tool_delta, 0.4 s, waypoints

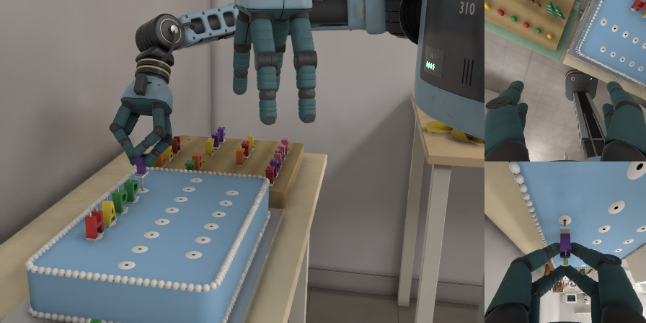R -171 308 966, -12 81 -58, 98 0 -21, 7, tips 19 -11 130, 19 12 131, -19 5 128, -19 -5 128. L 30 129 609, 0 100 0, -20 0 98, 112, tips 19 66 131, 19 -66 131, -19 -66 131, -19 66 131. Base. Camera 1314, 0 31 95, 100 -1 0

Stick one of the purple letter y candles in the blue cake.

R505500507499500500493t499519491i501468480m500478486r500522486 L500500500 B500500500
